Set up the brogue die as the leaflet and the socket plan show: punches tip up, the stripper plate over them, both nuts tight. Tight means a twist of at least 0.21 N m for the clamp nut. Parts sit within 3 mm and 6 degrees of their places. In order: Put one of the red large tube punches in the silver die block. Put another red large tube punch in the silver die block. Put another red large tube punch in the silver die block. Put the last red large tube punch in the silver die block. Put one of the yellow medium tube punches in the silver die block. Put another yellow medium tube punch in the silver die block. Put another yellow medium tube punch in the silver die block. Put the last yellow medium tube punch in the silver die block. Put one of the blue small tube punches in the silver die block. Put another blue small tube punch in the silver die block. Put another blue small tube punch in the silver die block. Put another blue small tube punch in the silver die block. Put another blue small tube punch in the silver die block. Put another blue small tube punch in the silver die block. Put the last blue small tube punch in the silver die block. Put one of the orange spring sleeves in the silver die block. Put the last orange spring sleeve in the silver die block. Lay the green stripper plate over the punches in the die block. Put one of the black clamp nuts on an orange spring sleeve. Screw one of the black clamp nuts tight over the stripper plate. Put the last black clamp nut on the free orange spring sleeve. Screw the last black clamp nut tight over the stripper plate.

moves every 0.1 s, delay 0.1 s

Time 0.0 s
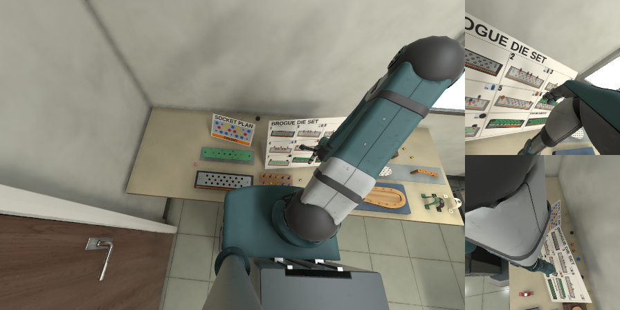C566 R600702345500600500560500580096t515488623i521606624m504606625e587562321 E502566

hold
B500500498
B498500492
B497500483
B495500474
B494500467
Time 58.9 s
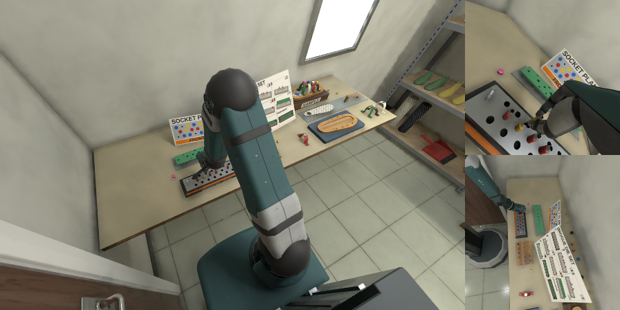C552 R469688380499600502452497588001t516535624i517557625m506545563e501553329 E477552

R501505500
R501506500
R500506500
R500506500
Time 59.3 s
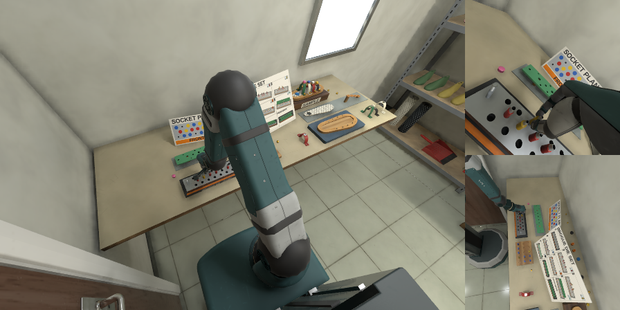C552 R469690380499600503452497588001t516535624i517557625m506545563e501555330 E477552

R500506500
R500505500
R500504500
hold
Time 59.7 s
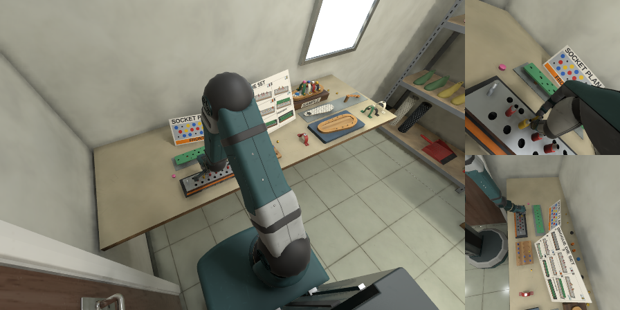C552 R469692380499600503452497588001t516535624i517557625m506545563e500556332 E477552

hold
Rt501507498i500494498
Rt501503499i500498499
Rt500499500i500501500
Rt500497500i500503500
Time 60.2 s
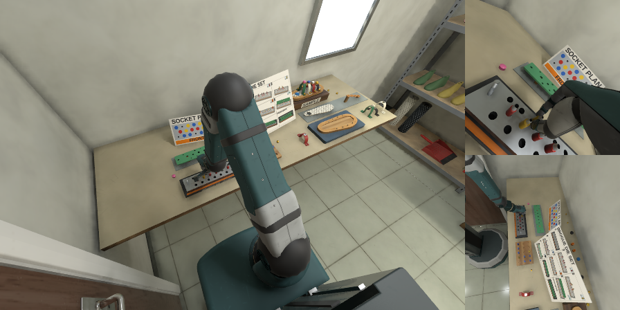C552 R469693380499600503452497588001t516535624i516558625m506545563e500557332 E477552

Rt500495500i500504500
Ri500504500
Rt500498500m500499503
Ri499502500m500500504
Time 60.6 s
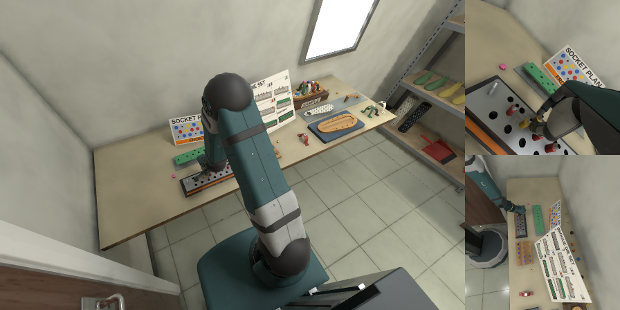C552 R469693380499600503452497588007t516531624i516561625m506545563e500557332 E477552

R500498500m500497506
R500488500m500499507
R501476501500501500500m500500504
R512470507500504500500m500501504
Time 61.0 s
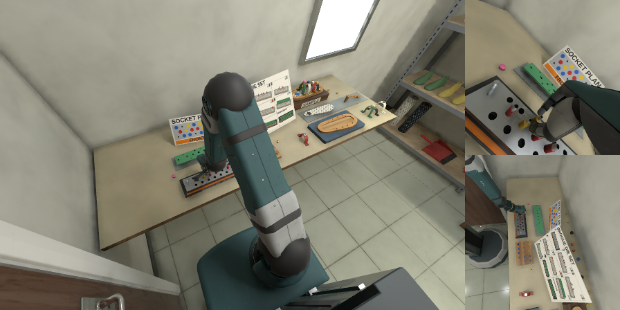C552 R469691380499600502452497588008t516530624i515564626m506542569e500556331 E477552

R525472515500507500500
R537482523500510500500
R544493528500512500500m500501502
R548499530500513500500
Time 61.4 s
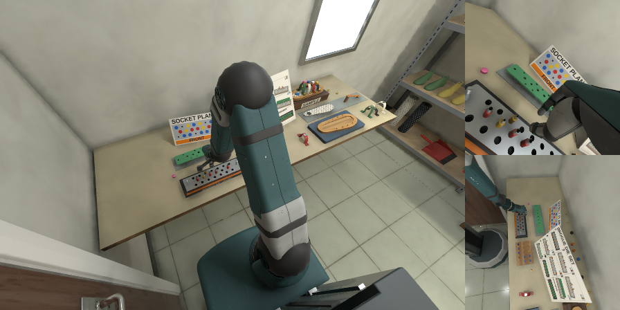C552 R478681385499600503460497592009t516530624i515564626m506543573e508548326 E477552

R549500530500513500500
R550500530500513500500
R550500530500512499500
R550501530500512499500
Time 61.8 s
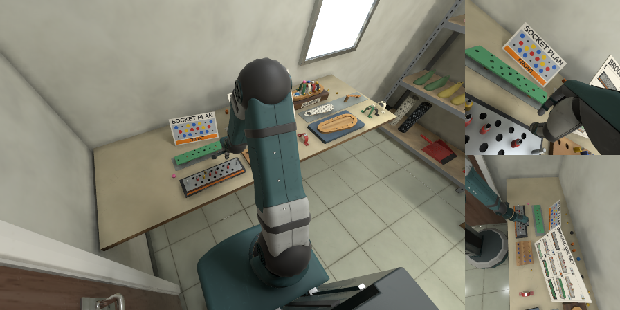C552 R494680395499600503475497597009t516530624i515564625m506544574e517549330 E477552

R551500530500511499500
R551500529500511500500
R550500529501511500500
R550501530501510500500
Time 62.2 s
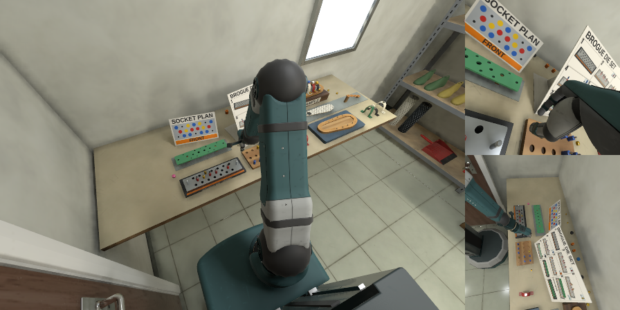C552 R514680407500600502492498600009t516530624i515564625m506544574e525552335 E477552

R548504529500509499500
R537516521500507500500
R524529512500504500500
R511533505501502500500
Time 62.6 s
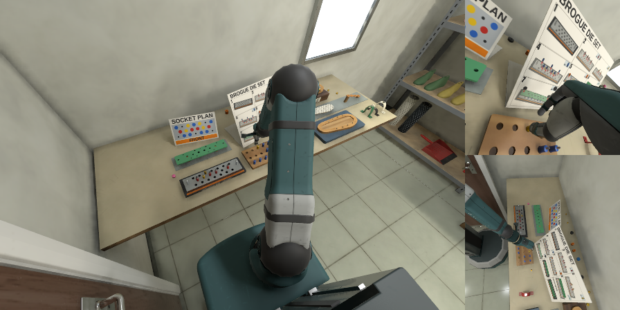C552 R534683419500600502507498600009t516530624i515564625m506544574e533558340 E477552

R505527502
R502515500
hold
hold
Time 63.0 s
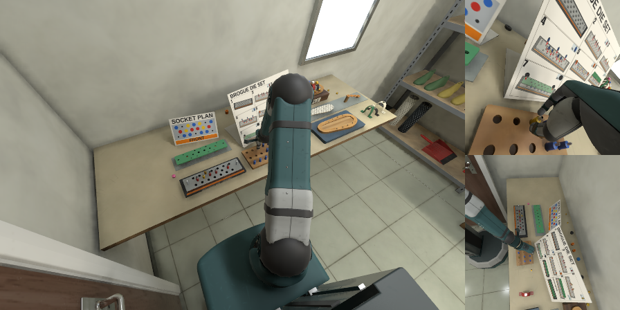C552 R537694420500600502509498600009t516530624i515564625m506544574e535566346 E477552

hold
R500500500t499505500i500495500
hold
Ri501494500
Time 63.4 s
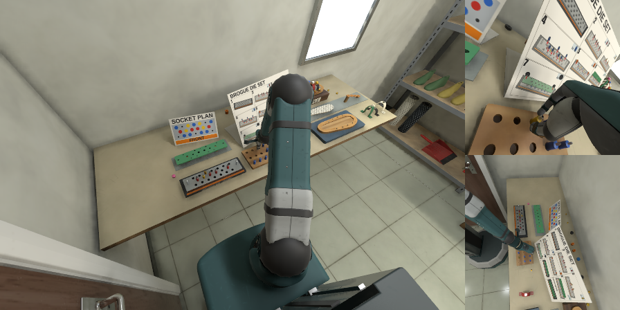C552 R537694420500600503509497600006t515532624i515561626m506544574e535566346 E477552

Rt500504500i501494500
Rt501500500i500498500
Rt501504498i501495498m500500499
Rt501508497i501492497m500500497
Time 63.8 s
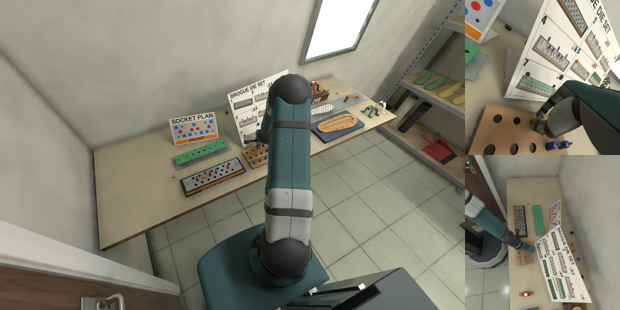C552 R537694421500600503509497600002t515534625i516558626m506544574e535566346 E477552

Ri501493497
R500494500t501509498m500500497
R500482500m500500497
R498469498500499500500i501493498m500500497
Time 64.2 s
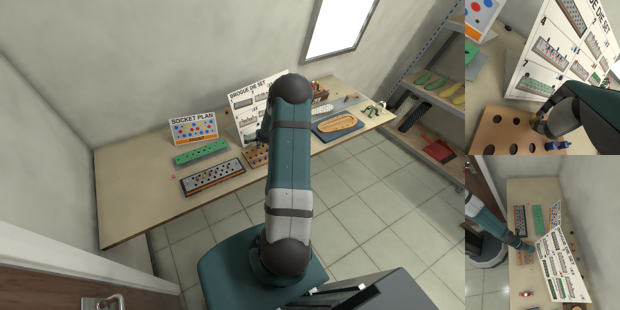C552 R537692420500600503509497600001t515535624i516557625m506544571e535565346 E477552

R493458495t500507498m500500497
R483459489500497500500
R470473481500494500500m500500497
R459488474499491500500
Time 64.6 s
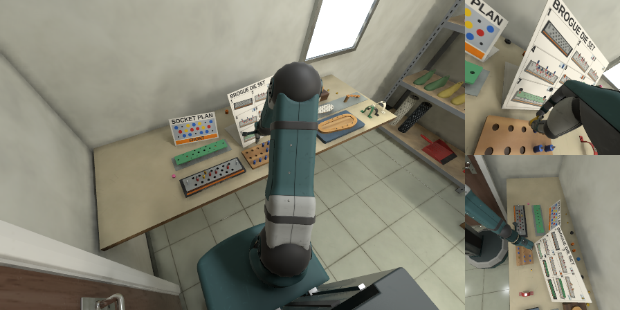C552 R533677417500600503506497600000t515536624i516558625m507544568e533555337 E477552

R455496471499490500500
R453499471500490500500t501507498m500500497
R453500470500489500500
R452500470499489500500
